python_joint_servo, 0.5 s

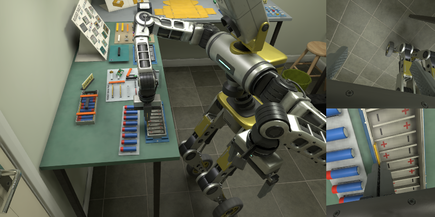R joints 103 25 -117 105 -83 69 3, 403 -87 863, -1 -4 -100, -95 30 0, 2. L joints 112 89 -82 117 -75 116 -144, 300 400 1059, 0 0 -100, 6 -100 0, 110. Torso joints 372. Base. Camera 658 625 1623, -31 -66 -68, -92 40 2
right.servo_j([1.805, 0.435, -2.035, 1.836, -1.448, 1.212, 0.061])
right.gripper.move(0.002)
left.servo_j([1.953, 1.551, -1.435, 2.049, -1.309, 2.026, -2.519])
left.gripper.move(0.110)
torso.move(0.372)
base.move(0.000, 0.000, 0.000)

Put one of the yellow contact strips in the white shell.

right.servo_j([1.798, 0.464, -2.033, 1.857, -1.468, 1.179, 0.060])
right.gripper.move(0.000)
